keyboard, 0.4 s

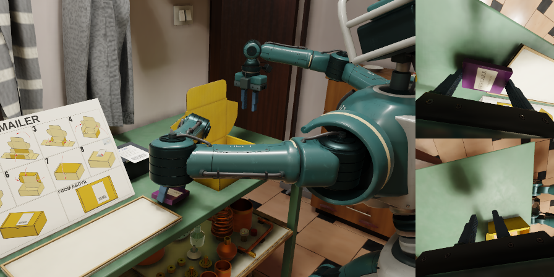R 162 440 1371, 1 100 -1, 77 -1 -63, 33. L -88 560 954, -32 95 3, -49 -14 -86, 89. Base. Camera 1359, 1 38 92, 100 -2 0

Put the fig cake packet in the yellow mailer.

L> d33 r68 w34 i3 e5 l3 x5
